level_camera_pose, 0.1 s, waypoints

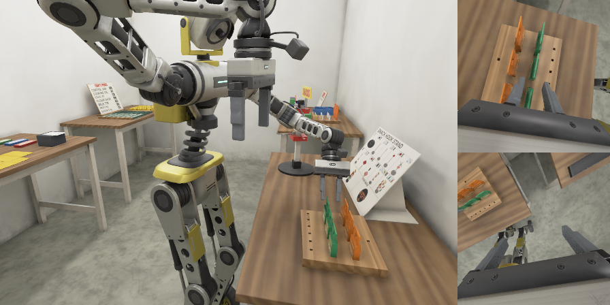R 43 111 500, 0 100 0, -46 0 -89, 110. L 332 422 806, -12 86 -50, -97 0 23, 36. Base. Camera 1277, 0 31 95, 100 1 0
R511528375500600500454500411110 L583606451488586450403500523036 B500500500

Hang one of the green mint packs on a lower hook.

L583609450489586450403500523036
